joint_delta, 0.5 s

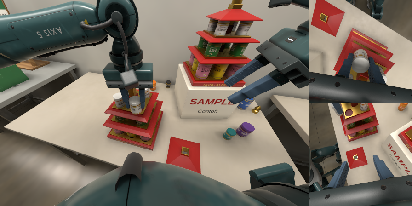R joints 94 83 -44 134 -52 93 3, 274 -233 1054, 25 43 -87, 87 -50 0, 60. L joints 106 17 -80 106 -70 99 -98, 346 5 976, -1 0 -100, 18 98 0, 35. Torso joints 268. Base. Head -10 44. Camera 110 -14 1200, 71 -12 -69, -17 -99 0

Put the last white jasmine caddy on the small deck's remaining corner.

R501498501498501502501500 L484484468437463486443489 T499 B500500500
